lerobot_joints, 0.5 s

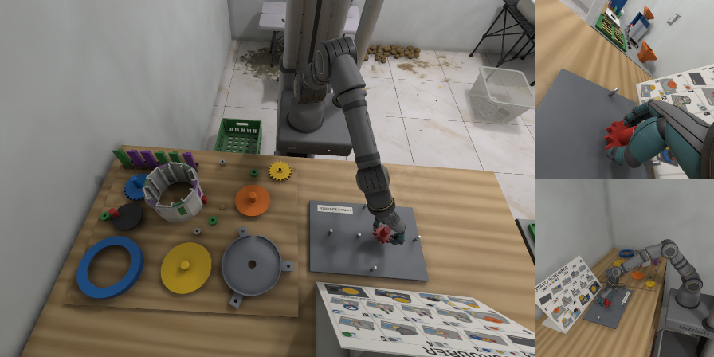R joints -10 29 10 92 29 32 -59, 533 224 895, 3 -3 -100, 57 82 -1, 35, tips 13 17 104, 17 63 105, 4 65 105. Torso joints 480. Base. Camera 830 -87 1621, -53 -4 -85, -8 100 0
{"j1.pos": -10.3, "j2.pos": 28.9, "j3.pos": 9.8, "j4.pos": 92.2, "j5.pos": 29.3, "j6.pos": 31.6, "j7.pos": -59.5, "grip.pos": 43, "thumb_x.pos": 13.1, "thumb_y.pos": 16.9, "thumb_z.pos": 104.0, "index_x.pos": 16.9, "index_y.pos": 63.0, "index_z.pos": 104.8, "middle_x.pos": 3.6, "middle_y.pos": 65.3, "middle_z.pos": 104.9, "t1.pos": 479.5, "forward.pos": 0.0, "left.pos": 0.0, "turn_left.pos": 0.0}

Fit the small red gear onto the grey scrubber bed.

{"j1.pos": -9.8, "j2.pos": 30.2, "j3.pos": 10.5, "j4.pos": 93.0, "j5.pos": 29.9, "j6.pos": 29.6, "j7.pos": -60.9, "grip.pos": 24, "thumb_x.pos": 14.8, "thumb_y.pos": 38.9, "thumb_z.pos": 97.8, "index_x.pos": 17.0, "index_y.pos": 47.7, "index_z.pos": 101.2, "middle_x.pos": 3.5, "middle_y.pos": 55.1, "middle_z.pos": 102.0, "t1.pos": 479.5, "forward.pos": 0.0, "left.pos": 0.0, "turn_left.pos": 0.0}
